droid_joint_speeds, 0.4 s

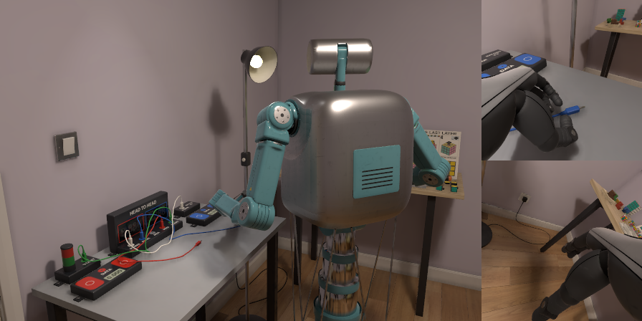R joints -14 38 -7 104 21 -43 20, 367 -360 -12, 0 0 -100, 100 0 0, 96, tips 15 -12 123, 21 106 124, 4 106 125. L joints -17 19 7 106 64 -51 -5, 353 225 38, 1 -64 -76, -100 -1 0, 10, tips 18 -29 106, 17 -65 108, 7 -44 74. Torso joints 378. Base. Camera -1035 806 657, 90 -37 -23, -38 -92 -1

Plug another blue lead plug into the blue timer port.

[0.00, 0.00, 0.00, 0.00, 0.00, 0.00, 0.00, 0.00, 0.000, 0.000, 0.000, 0.000, 0.000, 0.000, 0.000, 0.000, 0.000, 0.22, -0.09, -0.16, -0.25, -0.12, 0.06, -0.03, 0.90, 0.000, 0.000, 0.000, 0.000, 0.000, 0.000, 0.000, 0.000, 0.000, 0.000, 0.000, 0.000, 0.000]
